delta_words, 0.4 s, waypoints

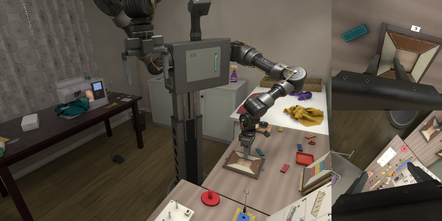R -67 132 605, 0 100 0, 93 0 36, 110. L 387 648 869, 2 100 -2, -59 0 -81, 41. Base. Camera 680, -3 38 92, 100 8 0

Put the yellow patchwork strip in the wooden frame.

R right 0 L right 46 up 24 away 39 cw 12 B500500500
